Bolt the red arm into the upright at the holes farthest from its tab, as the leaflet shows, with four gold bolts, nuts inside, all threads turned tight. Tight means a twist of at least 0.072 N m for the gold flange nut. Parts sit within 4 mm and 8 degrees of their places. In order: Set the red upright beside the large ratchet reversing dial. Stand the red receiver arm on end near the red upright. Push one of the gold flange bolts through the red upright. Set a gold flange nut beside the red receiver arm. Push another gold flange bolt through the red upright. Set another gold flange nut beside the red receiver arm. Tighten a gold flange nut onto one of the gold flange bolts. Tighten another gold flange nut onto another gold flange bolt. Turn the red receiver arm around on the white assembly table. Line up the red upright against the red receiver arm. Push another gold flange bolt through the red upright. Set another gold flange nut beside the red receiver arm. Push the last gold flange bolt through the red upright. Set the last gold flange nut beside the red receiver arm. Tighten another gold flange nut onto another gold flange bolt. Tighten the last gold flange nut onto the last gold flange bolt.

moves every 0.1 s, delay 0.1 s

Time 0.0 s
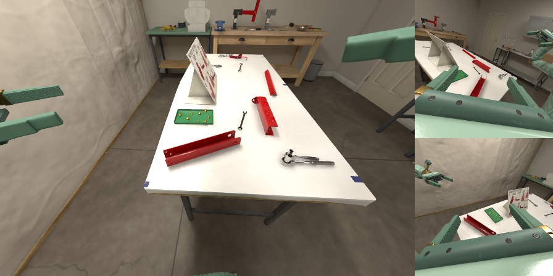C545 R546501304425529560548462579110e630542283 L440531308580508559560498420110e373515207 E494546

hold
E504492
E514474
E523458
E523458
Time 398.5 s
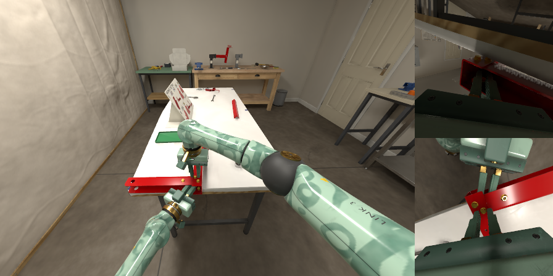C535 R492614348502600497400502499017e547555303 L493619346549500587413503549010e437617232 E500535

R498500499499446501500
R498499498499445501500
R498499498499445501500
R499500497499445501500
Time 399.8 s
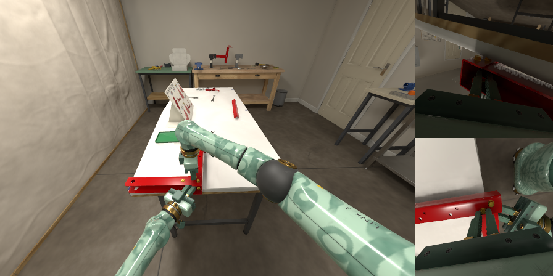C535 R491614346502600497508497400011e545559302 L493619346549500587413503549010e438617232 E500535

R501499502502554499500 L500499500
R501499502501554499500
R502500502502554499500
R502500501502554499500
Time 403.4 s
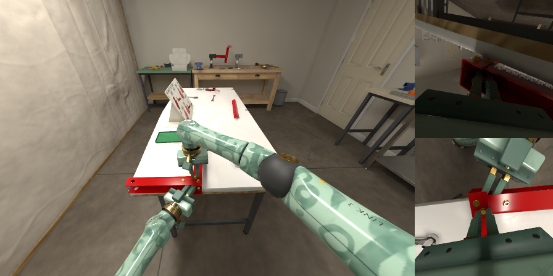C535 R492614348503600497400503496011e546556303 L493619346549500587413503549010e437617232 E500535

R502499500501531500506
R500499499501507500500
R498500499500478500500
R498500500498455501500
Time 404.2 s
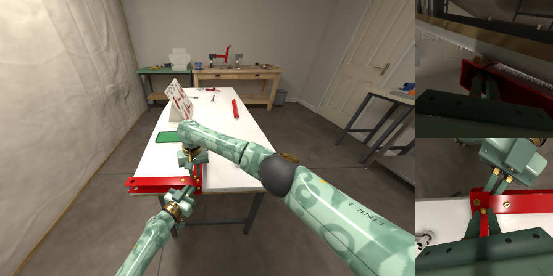C535 R492613348502600497405501468017e546556303 L493619346549500587413503549010e438617232 E500535

R499500498498445501500
R499500497499446501500
R499500497499446501500
R500499497499449501483e500501501
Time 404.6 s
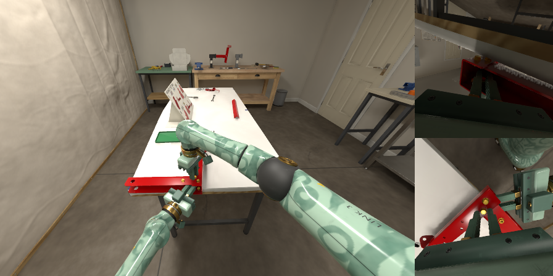C535 R491614347502600497460498408017e545558302 L493619346549500587413503549010e438617232 E500535

R499499498499469500500
R500499499500490500500
hold
R500500500500500500500
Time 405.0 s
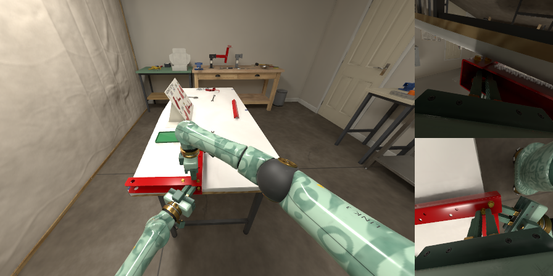C535 R491614346503600497508497400010e545559302 L493619346549500587413503549010e438617232 E500535

hold
hold
R500499501501523500500
R500499502502547499500
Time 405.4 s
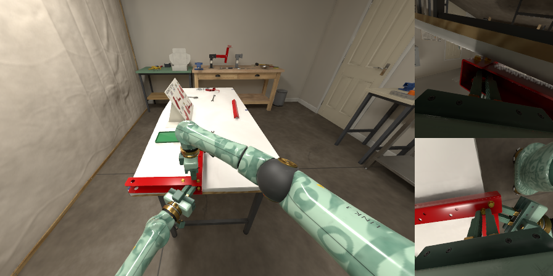C535 R491614346503600497508497400010e545559302 L493619346549500587413503549010e438617232 E500535

R501499502502554499500
R501500502502554499500
R502499502502554499500
R502499501502554499500
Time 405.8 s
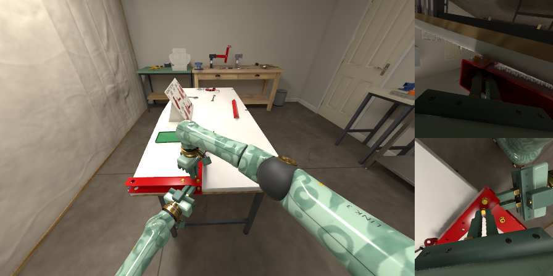C535 R491614347503600497436500423010e545557302 L493619346549500587413503549010e438617232 E500535

R502499501502554499500e504494503
R503499501502555499500
R503499500502555499500
R503499500502551499510
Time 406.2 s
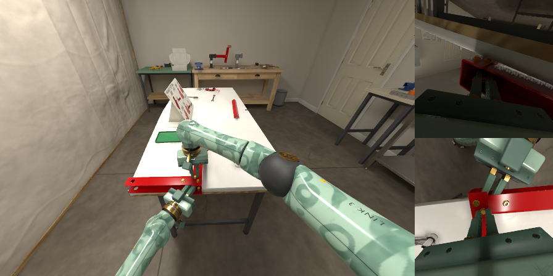C535 R492613347503600497400503495010e546555303 L493618346549500587413503549010e438617232 E500535

R502499500501531499507
hold
hold
R500500499500496500500
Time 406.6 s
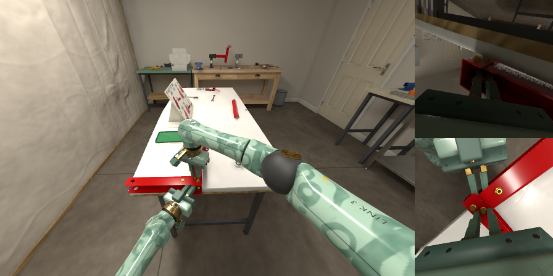C535 R493613348503600497410504543017e547554303 L493618346549500587413503549010e438617232 E500535

R499500499500477501500
R498499500499456501500
R498499500498447501500
R497500499498445501500
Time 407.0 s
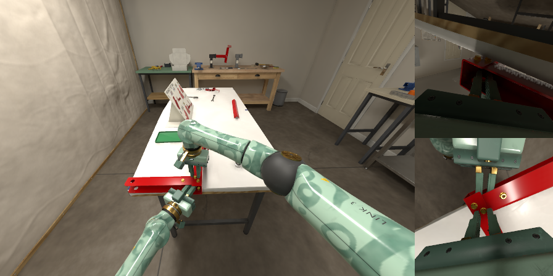C535 R492613348503600497401503510017e547555303 L493618346549500587413503549010e438617232 E500535

R498500499499445501500
R498500498499446501500
R498500498499446501500
R498500497498445501500e499500499
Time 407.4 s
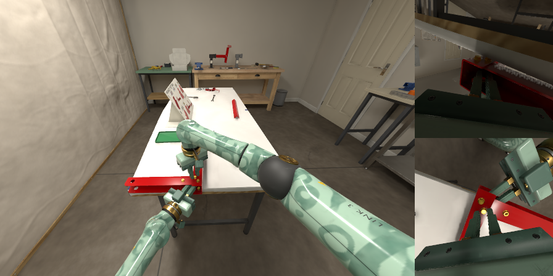C535 R491613347502600498426500433017e545557302 L493618346549500587413503549010e438617232 E500535

R499499497498445501500
R500499497499450501483
R500500498499469500500
hold
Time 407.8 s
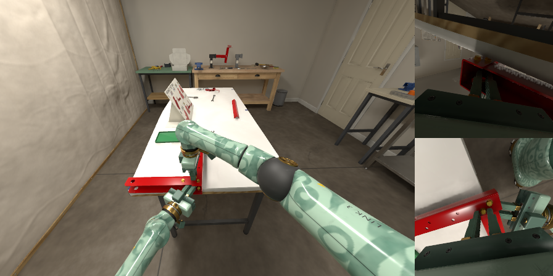C535 R491614346502600497499497400014e546558302 L493619346549500587413503549010e438617232 E500535

R500499500500499500500
R500499500501504500500
R500500501501523500500
R500500502501544499500
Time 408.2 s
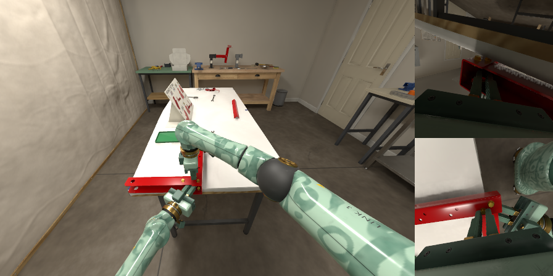C535 R491614346503600498506497400010e545558302 L493619346549500587413503549010e438617232 E500535

R501499502502553499500
R502499502502555499500
R502499502502555499500
R502499501502554499500
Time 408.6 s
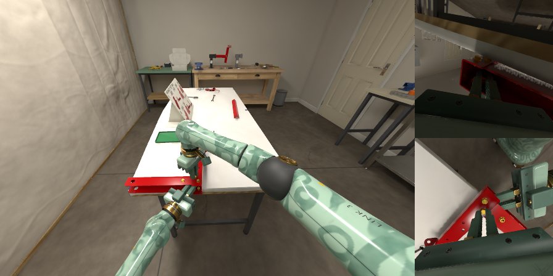C535 R491614347502600497436499423010e545557302 L493619346549500587413503549010e438617232 E500535

R503499501502554499500
R503499501502554499500e503493502
R503499500502555499500
R503499499502551499510
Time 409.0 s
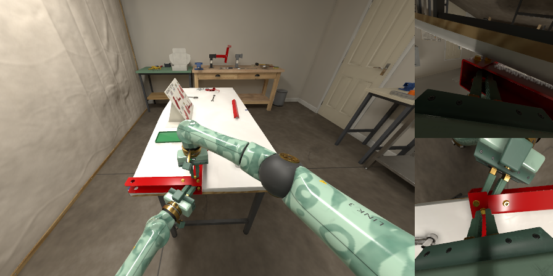C535 R492614348503600497400502495010e546555303 L493619346549500587413504549010e438617232 E500535

R502499500501531499507
R501499500500511500500
hold
R500500499500496500500
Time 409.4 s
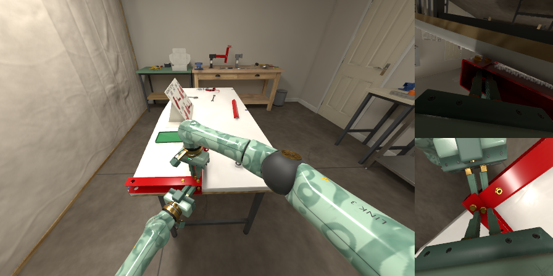C535 R493614348503600497410503543017e547554303 L493619346549500587413503549010e437617232 E500535

R499500500499476500500
R497499500499455501500
R497499499499447501500
R498500499498446501500
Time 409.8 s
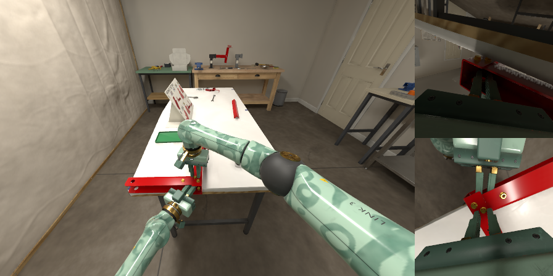C535 R492614348502600497400503509017e547555303 L493619346549500587413503549010e438617232 E500535

R498500499498446501500
R498500498499446501500
R498500497499446501500
R499500497499445501500
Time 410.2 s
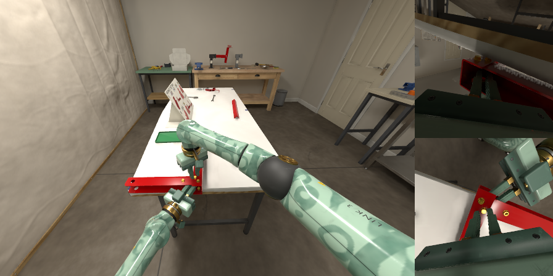C535 R491614347502600497426500433017e545557302 L493619346549500587413503549010e437617232 E500535

R498499497498445501500e500501500
R499499498498449500483
R500499499499469500500
R500500499500490500500
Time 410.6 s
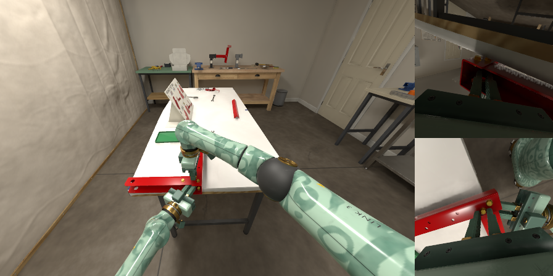C535 R491613346503600497499497400010e545558302 L493619346549500587413503549010e438617232 E500535

hold
hold
hold
R501499501501523500500
R501499502502546499500
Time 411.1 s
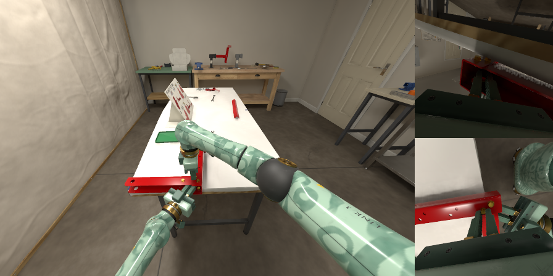C535 R491613346503600497508497400010e545558302 L493619346549500587413503549010e438617232 E500535

R501500502502554499500
R501500502502554499500
R502499502502555499500
R503499501502554499500
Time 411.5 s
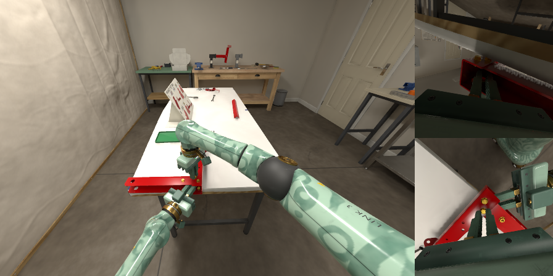C535 R491613347503600497437499423010e545557302 L493619346549500587413503549010e438617232 E500535

R503499501502554499500e504494502
R503499500502555499500
R503499500502555499500
R502499500502550499510
